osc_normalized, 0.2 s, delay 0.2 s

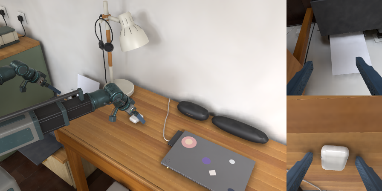R 696 -369 16, 51 -7 -86, 13 99 0, 80. L 609 138 25, 57 -3 -82, 5 100 0, 80. Camera 18 -905 773, 65 48 -59, 58 -81 -1

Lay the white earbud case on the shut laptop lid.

[-0.001, 0.002, 0.005, 0.000, 0.000, 0.000, 0.06, 0.000, 0.000, 0.000, 0.000, 0.000, 0.000, -1.00]
